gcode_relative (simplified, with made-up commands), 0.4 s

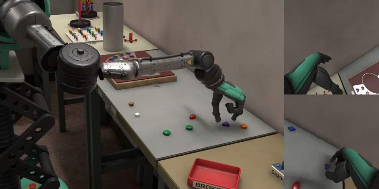R 600 -477 30, 3 1 -100, 98 -20 2, 20, tips 15 22 125, 15 71 126, 6 44 74, -10 40 66, -21 39 59. L 587 119 370, 0 0 -100, -100 0 0, 96, tips 15 12 123, 21 -106 124, 4 -106 125, -13 -107 122, -28 -104 102. Base. Camera -35 -1288 563, 37 83 -42, 92 -39 3

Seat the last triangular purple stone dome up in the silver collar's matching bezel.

T1 G91 G1 X0.9 Y-0.5 Z-8.3 A0.0 B0.0 C0.0 S12.1
T1 M100 (thumb) 0.0 6.7 -0.1
T1 M100 (index) 0.1 -5.6 0.0
